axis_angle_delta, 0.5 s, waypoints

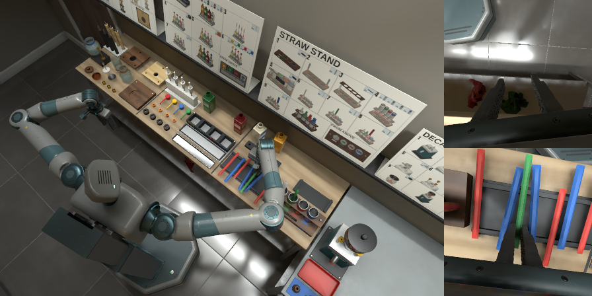R 567 -447 42, -11 3 -99, 20 98 0, 11. L 423 426 85, 0 0 -100, 0 100 0, 55. Base. Camera -37 -578 1488, 40 23 -89, 46 -89 -2

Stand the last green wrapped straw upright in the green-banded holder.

right position: -6.4 -7.9 12.3; rotation: -0.19 -0.98 0.00 38.3; gripper: 0.0
left position: -0.1 0.0 0.1; rotation: -0.38 -0.88 -0.29 0.2
base: 0.0 0.0 0.0
